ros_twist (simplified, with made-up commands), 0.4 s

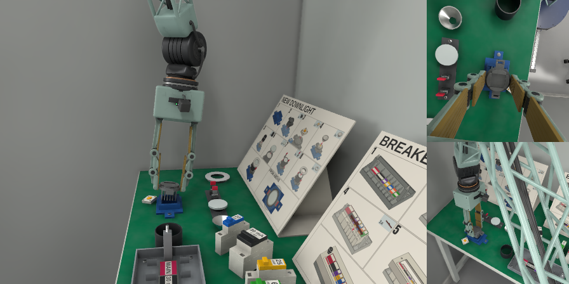R 619 -410 73, -12 13 -98, 1 99 13, 57. Base. Camera -162 -405 399, 95 -14 -27, -15 -99 1

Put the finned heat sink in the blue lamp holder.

twist: {linear: {x: 0.008, y: -0.006, z: -0.009}, angular: {x: -0.03, y: -0.03, z: 0.00}}
gripper: {position: 0.054}
cmd_vel: {linear: {x: 0.000, y: 0.000}, angular: {z: 0.000}}
